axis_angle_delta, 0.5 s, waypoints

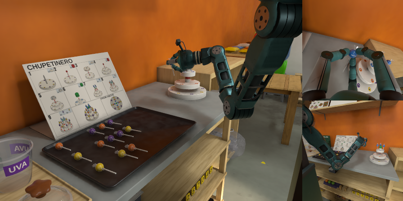R 460 -408 1032, 75 -61 -27, -64 -77 -5, 19, tips 0 -18 153, 16 9 152, -15 9 152. Base. Camera 211 733 1237, 28 -90 -33, -95 -30 -1

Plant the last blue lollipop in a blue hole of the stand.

position: -7.5 -12.8 2.0; rotation: -0.60 -0.61 -0.52 23.6; gripper: 0.3; thumb: 0.0 1.0 -0.4; index: -0.8 -0.8 -0.5; middle: 0.7 -0.6 -0.4
base: 0.0 0.0 0.0
